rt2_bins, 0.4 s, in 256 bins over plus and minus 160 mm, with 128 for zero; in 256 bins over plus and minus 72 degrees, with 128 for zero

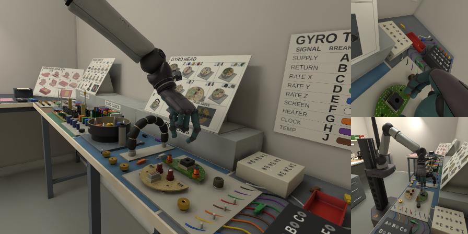R 587 -234 907, 0 1 -100, 17 -99 -1, 38, tips 15 21 124, 23 73 126, 6 74 126, -10 41 66, -22 39 60. Base. Camera 165 -587 1081, 72 66 -21, 68 -73 7

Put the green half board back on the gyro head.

0 129 117 115 128 128 116 155 128 128 128 128 128 128 128 128 128 128 128 128 128 128 128 128 128 128
